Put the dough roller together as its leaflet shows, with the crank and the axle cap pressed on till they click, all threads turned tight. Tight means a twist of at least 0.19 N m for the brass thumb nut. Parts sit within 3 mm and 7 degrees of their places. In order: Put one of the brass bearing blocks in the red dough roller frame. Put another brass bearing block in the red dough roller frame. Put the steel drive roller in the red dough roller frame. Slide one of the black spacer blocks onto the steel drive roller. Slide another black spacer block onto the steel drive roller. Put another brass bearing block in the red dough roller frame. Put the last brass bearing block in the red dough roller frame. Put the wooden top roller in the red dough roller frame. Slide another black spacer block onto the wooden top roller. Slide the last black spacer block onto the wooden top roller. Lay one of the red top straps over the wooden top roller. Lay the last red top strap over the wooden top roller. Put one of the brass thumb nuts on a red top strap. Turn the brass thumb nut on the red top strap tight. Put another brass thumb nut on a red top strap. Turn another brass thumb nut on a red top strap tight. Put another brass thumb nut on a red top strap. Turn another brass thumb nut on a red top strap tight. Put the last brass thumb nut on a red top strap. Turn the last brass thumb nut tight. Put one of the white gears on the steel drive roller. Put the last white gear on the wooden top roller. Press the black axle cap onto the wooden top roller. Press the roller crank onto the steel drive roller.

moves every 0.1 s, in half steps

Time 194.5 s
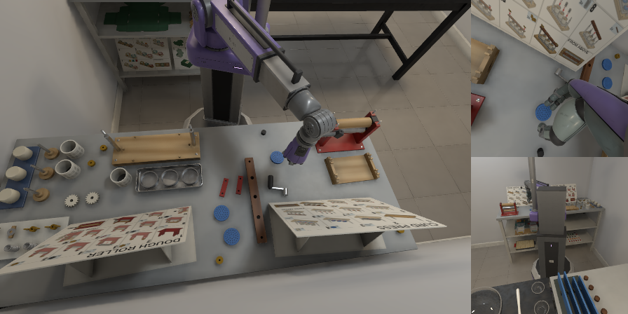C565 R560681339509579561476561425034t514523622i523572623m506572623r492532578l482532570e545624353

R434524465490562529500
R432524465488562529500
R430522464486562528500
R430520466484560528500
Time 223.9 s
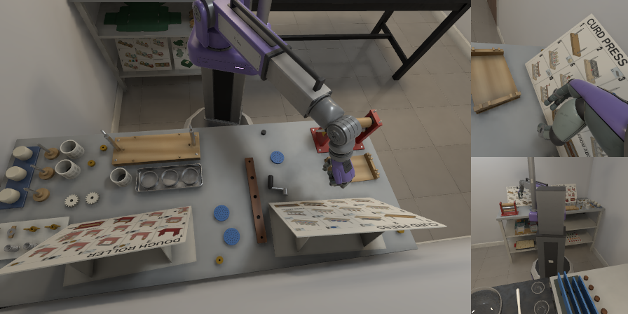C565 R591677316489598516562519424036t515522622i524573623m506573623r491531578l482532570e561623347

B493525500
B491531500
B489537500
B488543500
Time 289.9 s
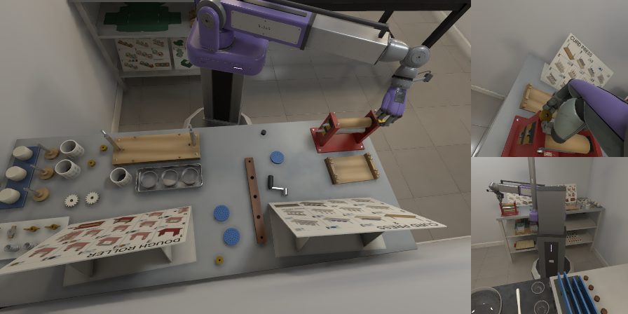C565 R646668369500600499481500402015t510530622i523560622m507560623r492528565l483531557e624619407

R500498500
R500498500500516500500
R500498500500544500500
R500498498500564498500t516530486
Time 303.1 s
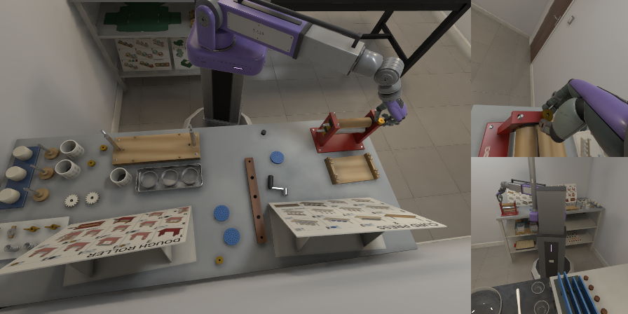C565 R647668370500600500588500453016t515530622i524560622m506562622r492529568l483530559e598620393

R498498498500564500500t503528488i497487496m500486494r500500496l500501498
R498498498500572500500m499485493
R496498497500572500500t508528488r500500497
R495498495500572500500
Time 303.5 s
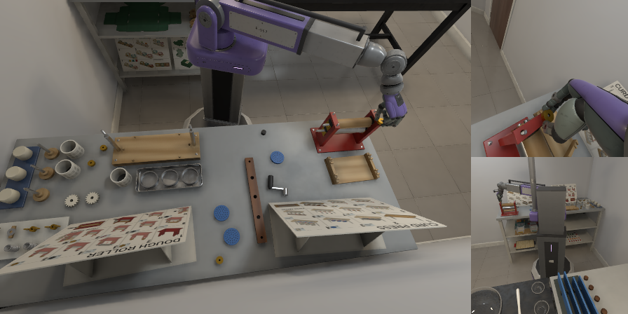C565 R647668370500600500561500421015t508531621i523558622m506563623r492528565l483531557e605619402

R495496495498558500500t514527488i498490497r500501497
R493496495498530502500
R493496495500510502500t519527488i498492497m499483492
hold
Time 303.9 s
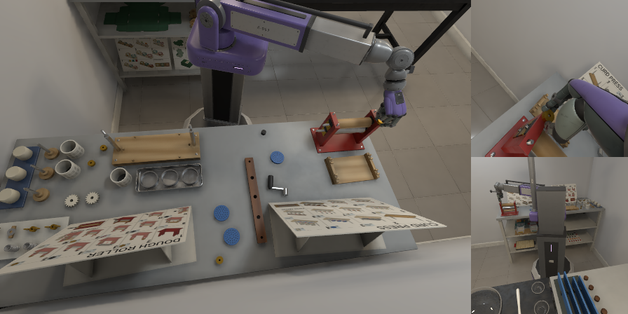C565 R648668370501600499534499406013t505532620i524556621m506563623r492529564l483531556e611620405

Rt520528487
R493496495500506500500
R493496495500524500500t521528487i496491497
R495498495502542500500t521528487i496488496
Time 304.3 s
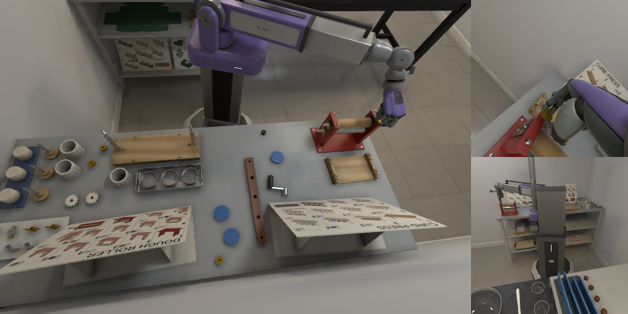C565 R647668369501600499531499405014t508531621i525559622m506561622r492529564l483531556e611620405

R500498500502552500500i496485495m499488494
R502498500500550500500t518529486i496483494m500493496
R504498501500534500500
Rt519529486m500497499
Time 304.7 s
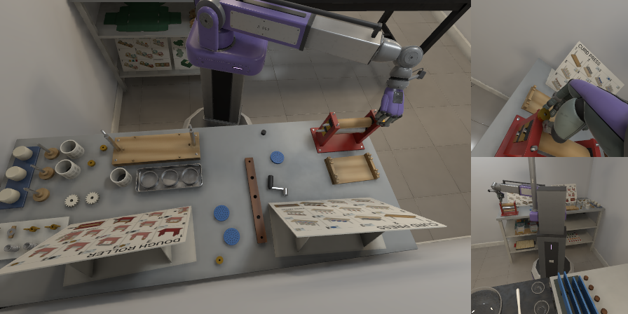C565 R645668369501600499496499400011t509532621i522560622m506555619r492529564l483531556e619620407

hold
hold
R506498501502528500500
R506498501502558500500
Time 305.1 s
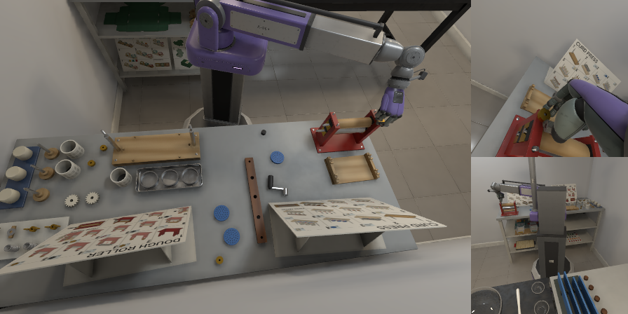C565 R645668369500600499488499401011t508532621i522560622m505555620r492529564l483531556e621620407

R508498501500572498500t510526489i499487496m500494497
R506498501500568498500t511528488i499484495m500490496
R506496501502544500500
hold
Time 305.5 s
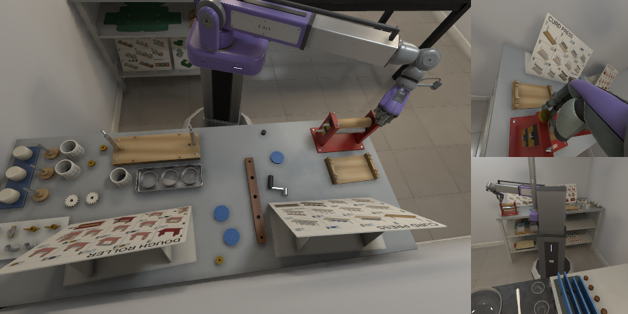C565 R645668369500600499447499415000t502542617i525558622m505555620r492529564l483531556e633620404

R506498501502504500500
hold
hold
R504498501502520498500
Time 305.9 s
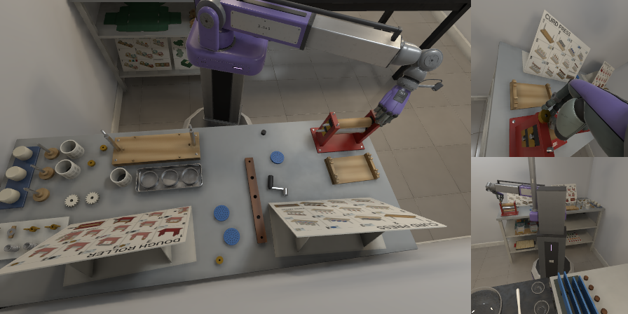C565 R645668369500600499445499416000t501543617i525558622m505555621r492529564l483531556e634620404

R504498501502542498500
R504498501502552500500t517517492
R504498501502548500500
R504500503502530500500t514511496i495484494m499485494
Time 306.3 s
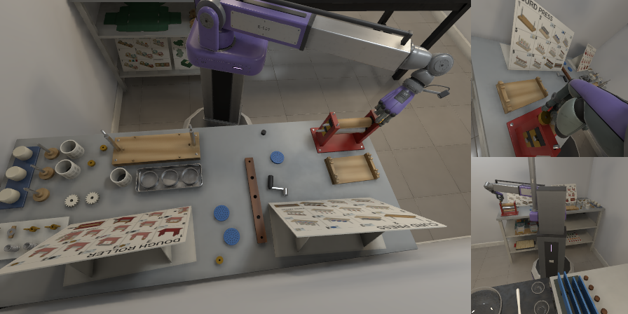C565 R645668369500600499424499435000t503551613i525556621m506556621r492529564l483531556e641619399

Ri496485494
R505500505502502498500
Rt515512495i497485494m503484492
Rt515513495m504483492
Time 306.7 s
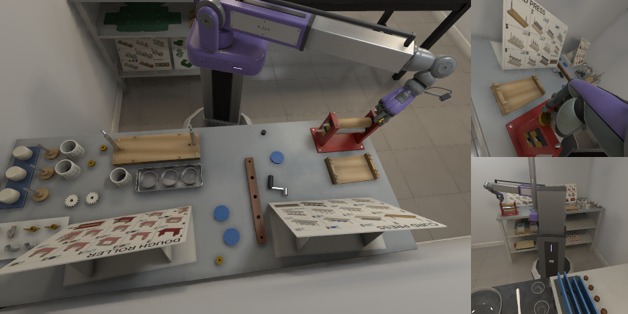C565 R645668368500600499418499443000t502551614i525554621m501557623r492529564l483531556e642619398

R505500505502496500500t513510497i497488495m501484492r499500500l500500502
R506500503502488500500t512496503i500497499m499496497r499500503
R505502505502474498500t509481507i501510502m500508499r499501510l500499509
R507502505502456498500t508475507i501512501m501512499r500501507l500501512
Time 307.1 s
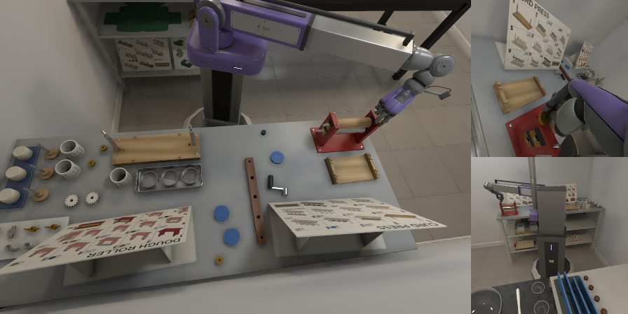C565 R645668369500600499423499436000t503551614i524558622m506559623r492529568l482531560e641619399

R508500503502432498500t510470508i501514501
R508502503502408498500t512467509i500507500r500501503
R508506503500394498500t516468508r500501503
R505510505500388498500t517471506r499501503l500501502
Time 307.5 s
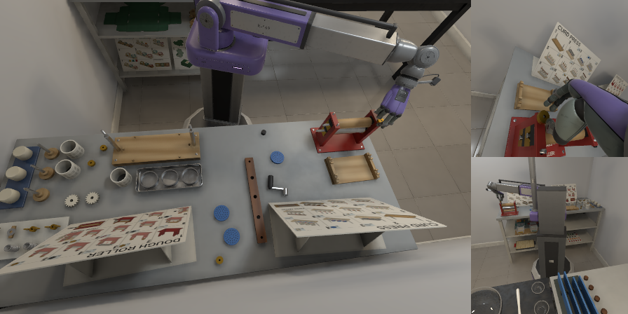C565 R646667369500600500462500408019t505536617i524570623m506569623r492531575l482532568e627618405

R505512507500388498500t521473505i500499500r500501502l500501502
R499504504498390498500t507496501r500500502
R495498503498388498500t498508500r500500501
R495498503500388498500t494513500
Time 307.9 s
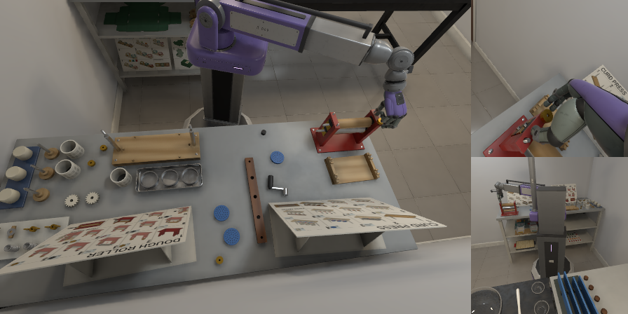C565 R647668370499600500548500412039t522515623i524569623m506569623r492531578l481532570e608619403

R498498502500398498500t494512499
R498498500501416496500t495508499
R498498502501446496500t497503499
R498498502501474496500t499500500
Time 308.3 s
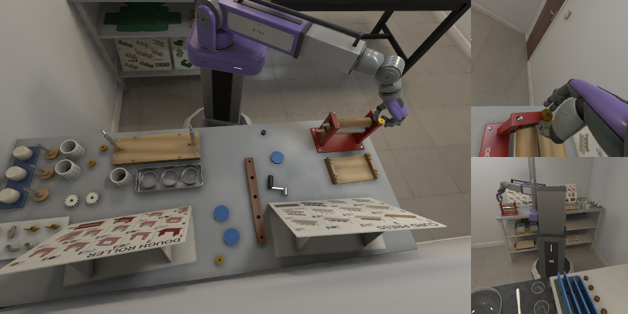C565 R647668370499600499587500451028t516526622i524569623m506569623r491531578l481532570e599619393

R498498502
hold
hold
Rt500503500i500498500m500497500
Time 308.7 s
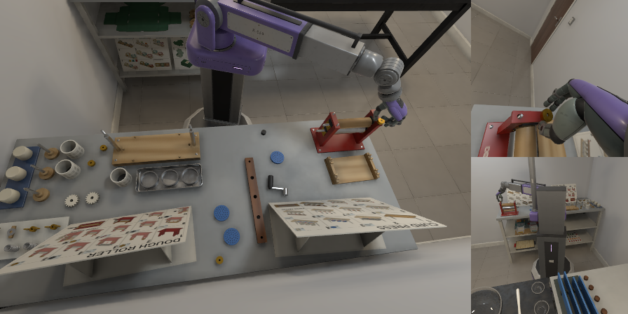C565 R647668370501600500590499456028t515526622i524569623m506569623r491531578l481532570e598620392

Rt500505500i500496500m500496500
Rm500496500
Rt500499500i500496500m500496500
Rt500499500i500496500m500496500
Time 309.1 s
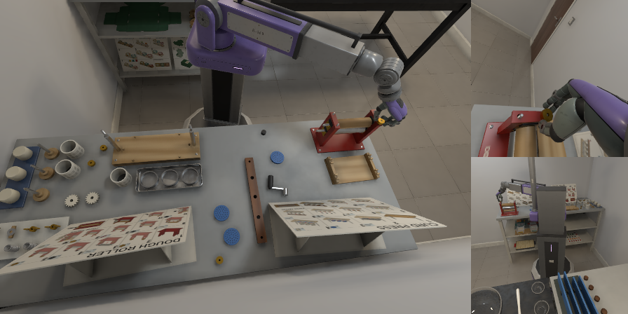C565 R647668370501600500590499456022t515528622i524564623m506564623r491531578l481532570e598620392

Ri500496500m500495500
Ri500496499m500501500
Ri500495499m500501500
Ri499500500
Rt501512497i499497500m500493498r500499498l501500499
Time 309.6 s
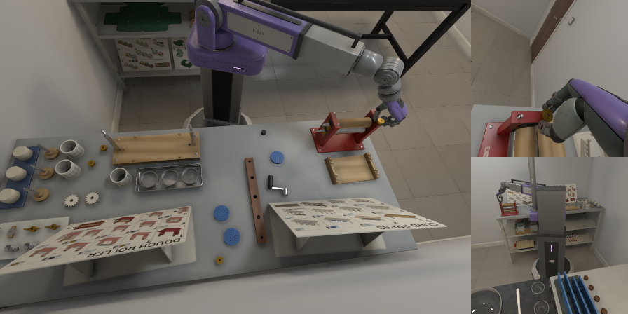C565 R647668370501600500590499456021t515527622i524561623m506564623r491531578l481532570e598620392

Rt502519493i498494498m499490496r500499496l502499496
Rt501516495m499491497r500499496
Rt501517494i499492498m499490496r500499496l502499496
Rt502520493i499491498m500489496r500499496l501499496
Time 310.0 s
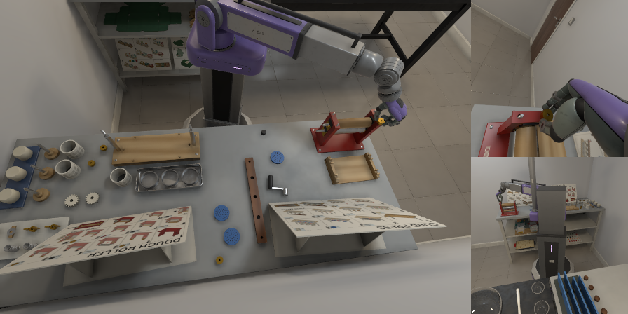C565 R647668370501600500590499457017t515530622i524560622m506562623r492530574l483531565e598620392

Rt502520492m500489495r500499496l501499496
Rt502522492i498490497m500488495r500499496l501500496
Rr500499496l501500496
R498498500500504500500t502523491m499487495r500499496
R498498500500528500500t502524490i498490497r500499496l500500497
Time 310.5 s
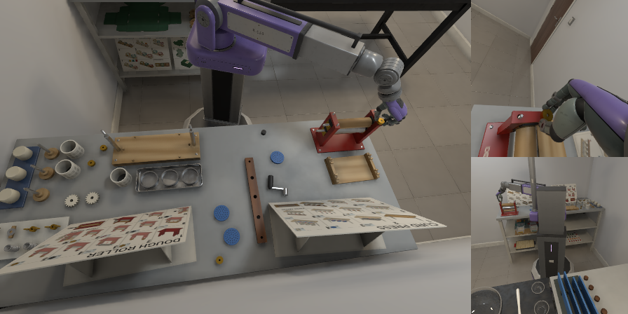C565 R647668370501600500590499456016t516530622i524560622m507562623r492529569l484531559e598620392

R498498498500556500500m499487494r500500496
R496498497500570500500t503525490i498489497m499486494
R496498497500572500500i498490497m498484493r500500497
R497498495500574500500t508527488i498489496m498482491
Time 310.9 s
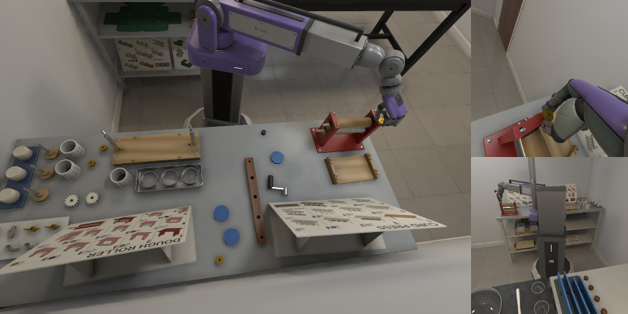C565 R647668370501600500562500421015t510531621i524558622m507563623r492528565l483531557e604619401

R497498495500570500500t511528487i497489496m498482491
R495496495500546502500t514528488i497490497m499482491r500501498
Rt517528487
hold
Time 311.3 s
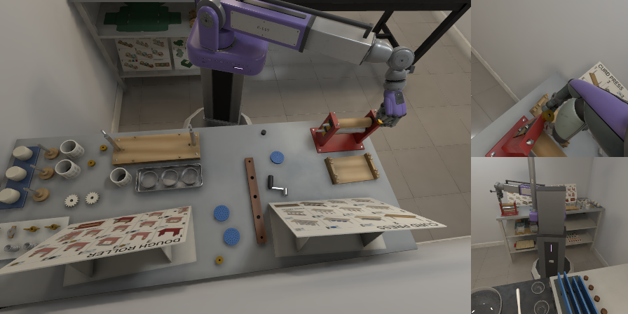C565 R647668370501600500534500406013t505532621i524556621m507563623r492529564l483531557e610619405

R493496495500502500500t520528487m498481491
hold
Rt521529486m497480490
R493498495500514502500
R493498495500534502500t522530486i496490497
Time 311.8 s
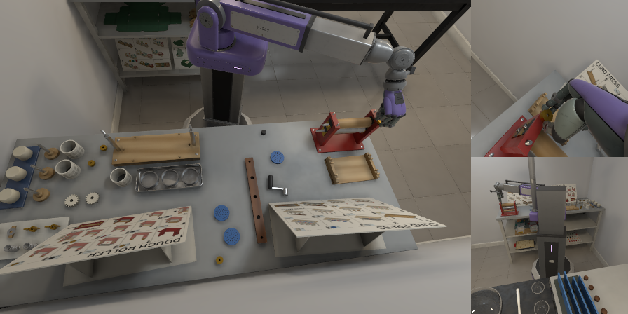C565 R646668369500600499528499404014t509530621i525559622m506560622r492529564l483531557e611619405

R496498499502548500500i496487496m498483492
R502498502500554500500t519531485i496485495m499490495
R502498500500542500500i497485495m500493497
R502498500500522500500i496483494m501494497
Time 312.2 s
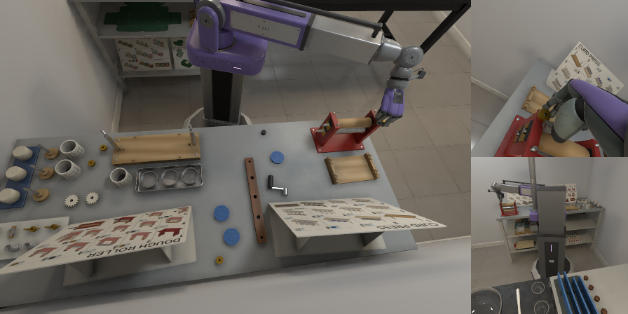C565 R645668369500600499497499400011t509531621i524560622m505554620r492529564l483531557e619620407

hold
hold
hold
R508498503t511516495i500491498m500498499
Rt501500500i501500500m500499500r500500501
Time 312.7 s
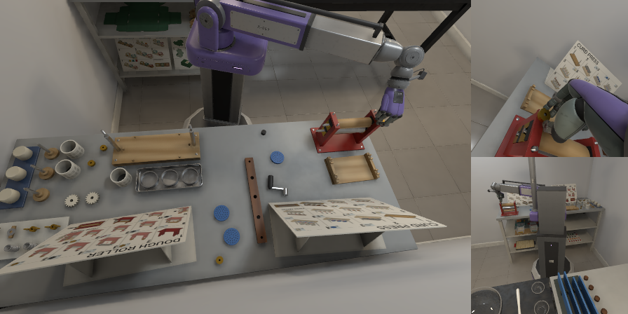C565 R645668369500600499495499400011t508531621i522561622m505555620r492529564l483531557e620620407

Rt500499500m500501500r500500499
R506498503502500498500i499501500r500500499
Rt503500500i499501500r500500499
R502496502t504500500i500502500m500500499
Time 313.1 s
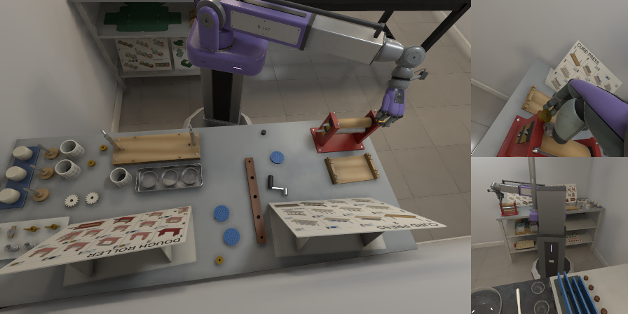C565 R646668369500600499495499400016t505529621i522562623m505557621r493529565l483531557e620619407

R502496502t505496500i500506500m500504500r500500501l500500501
R502494502t508493500i501510500m500512501r499500503l500499505
R500488502t509493500m501515501r499501509l500500508
R498480502t505497501m501511502l500501506
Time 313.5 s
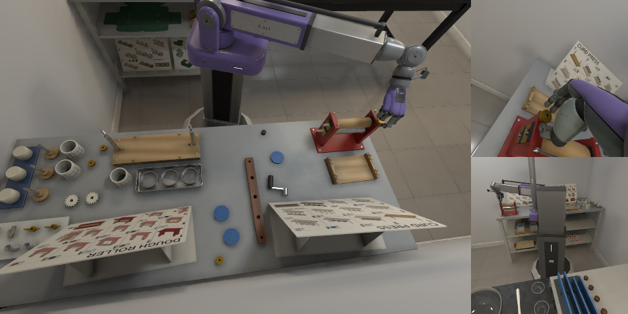C565 R647667369500600499495499400029t512523621i523570623m505566622r492529568l483530560e620618407

R498472502t501500501i501501500m501504501r499502506l499502508
R498470502t500502500r500501503
R498478500m500499500r500501503l500501505
Rt500501500m500499500r500501502
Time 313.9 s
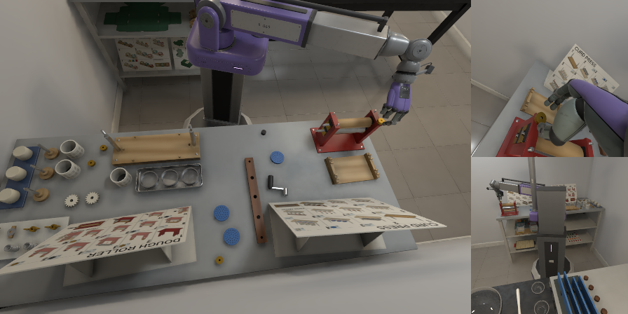C565 R647662369501600500495500400035t515522622i524572623m506573623r492531576l482532568e620614407

R498498500
Rl500501501
hold
R498498500500490500500t500503500i500498500m500497500
R498500500500468500500t500509498i500496500m500496499r500499499l501500500
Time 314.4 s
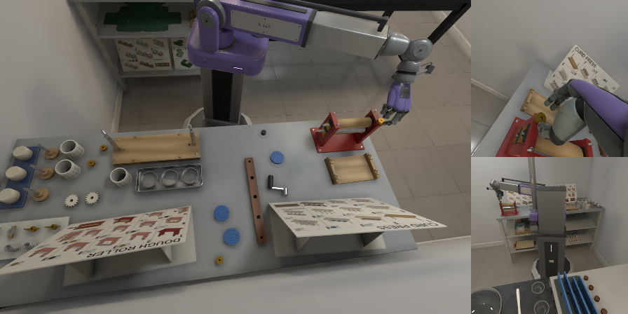C565 R647662369500600500498500400033t515523622i524571623m506571623r491532578l482532570e620614407

R498502502500442500500t500501500i500499500m500499500r500499500l500500501
R498504502500416500500t500503500i500499500m500498500
R498506502500400500500t500497501m500500501l500500501
R498508502500396498500
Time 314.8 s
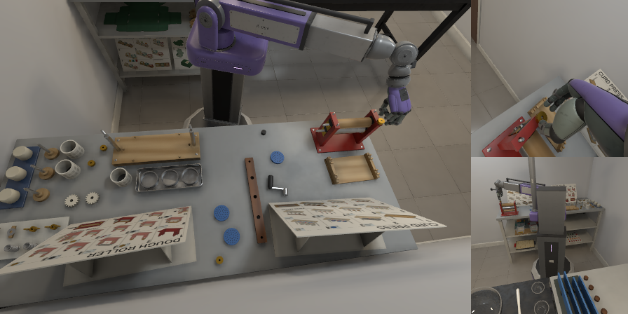C565 R647663370499600500550500414027t515527622i524569623m506569623r491531578l481532570e607615403

R498512500500402498500m500501500
R496514499500416498500
R498514500500436498500
R498512500501458496500
